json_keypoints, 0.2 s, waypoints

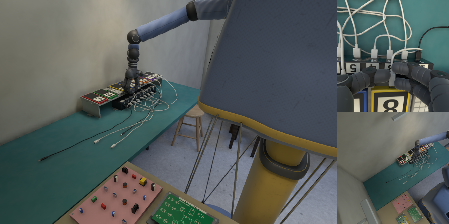R 778 -244 94, 0 15 -99, 4 99 15, 3, tips 0 -15 158, 15 7 160, -15 14 159. Base. Camera -7 686 629, 40 -77 -49, -87 -49 5
{"arm": {"points": [778.3, -261.8, 212.6, 777.5, -255.4, 92.2, 778.4, -232.6, 95.6], "thumb": [0.0, -15.5, 157.8], "index": [15.2, 6.8, 160.1], "middle": [-15.2, 13.5, 158.7]}, "base": [0.0, 0.0, 0.000]}

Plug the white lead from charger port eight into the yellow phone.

{"arm": {"points": [785.6, -260.2, 212.7, 785.6, -253.1, 92.5, 786.4, -233.3, 95.3], "thumb": [0.0, -5.1, 151.8], "index": [15.2, -1.9, 154.9], "middle": [-15.2, 5.5, 155.1]}, "base": [0.2, 0.0, 0.000]}
